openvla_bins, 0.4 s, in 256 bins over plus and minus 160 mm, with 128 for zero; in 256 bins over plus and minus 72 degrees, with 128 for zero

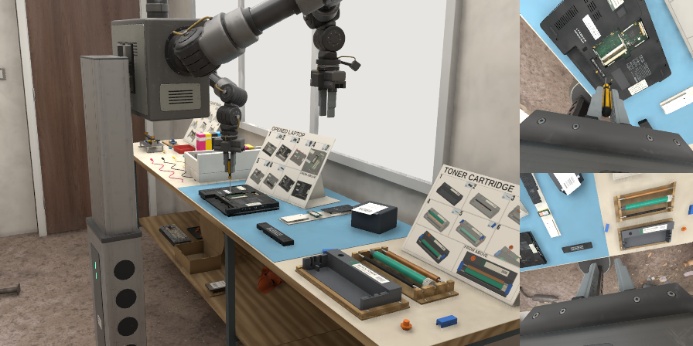R 194 -176 1616, 0 97 24, 48 21 -85, 30. L -116 -15 2151, 0 97 24, 93 8 -35, 14. Base. Camera 1457, 0 -97 -24

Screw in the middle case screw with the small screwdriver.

128 128 128 128 128 128 69 127 128 129 129 213 149 0 128 128 128
